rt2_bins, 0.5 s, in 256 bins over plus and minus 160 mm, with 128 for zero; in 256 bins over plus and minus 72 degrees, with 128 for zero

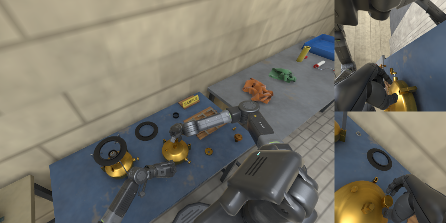R 487 -96 101, -1 -1 -100, 100 8 -1, 35, tips 14 20 125, 24 70 125, 7 71 126, -10 41 59, -22 42 53. L 357 35 96, 46 -55 -70, 72 69 -6, 14, tips 15 -27 124, 15 -67 125, 6 -44 75, -10 -41 66, -21 -39 60. Base. Camera 39 205 939, 59 -33 -74, -54 -84 -5

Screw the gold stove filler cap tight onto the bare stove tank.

0 128 128 128 128 128 208 161 128 130 128 128 128 128 128 128 128 128 127 131 128 128 130 128 128 128 128 128 128 218 128 128 128 128 128 128 128 128 128 128 128 128 128 128 128 128 128 128
